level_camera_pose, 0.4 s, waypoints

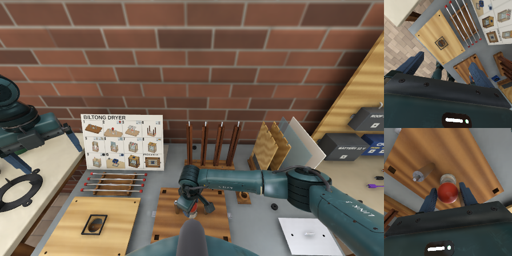R -2 629 263, 2 100 0, -52 1 -85, 54. L -388 340 276, 0 100 0, 77 0 63, 110. Base. Head 0 40. Camera 712, 0 64 77, 100 0 0
R499657316502600500448501415054 L403585319500600500577500563110 B500500500 E500500

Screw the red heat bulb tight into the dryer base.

R499657316501600500540500408054
